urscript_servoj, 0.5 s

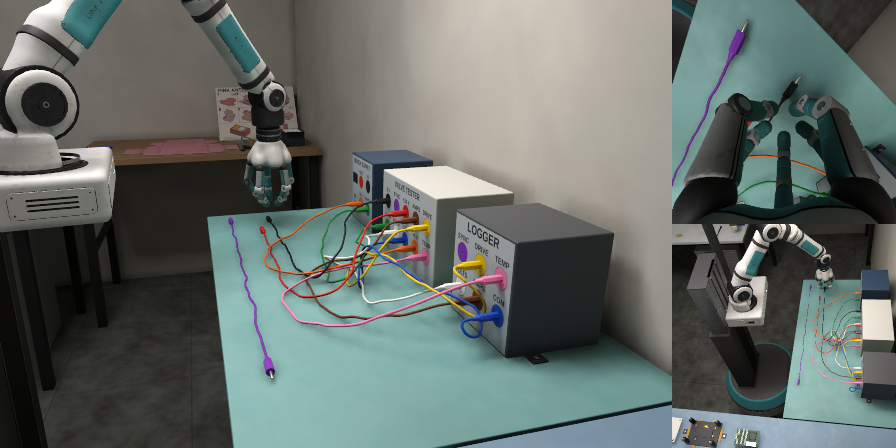R joints -28 33 108 8 36 45, 514 265 69, 1 10 -99, 92 -40 -3, 32, tips 0 -24 146, 22 -7 146, 14 19 146, -14 19 147, -23 -8 147. Torso joints 666. Base. Camera 217 -1003 393, 33 90 -29, 94 -35 -1
servoj([-0.4874, 0.5698, 1.8895, 0.1430, 0.6260, 0.7839])
rq_move(204)
set_thumb([0.000, -0.024, 0.146])
set_index([0.022, -0.007, 0.146])
set_middle([0.014, 0.019, 0.146])
set_ring([-0.014, 0.019, 0.147])
set_little([-0.023, -0.008, 0.147])
set_torso([0.666])
set_base([0.000, 0.000, 0.0000])

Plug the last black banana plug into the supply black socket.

servoj([-0.5324, 0.6834, 1.8338, 0.1622, 0.5640, 0.7938])
set_ring([-0.014, 0.019, 0.146])
set_base([0.000, 0.000, -0.0002])
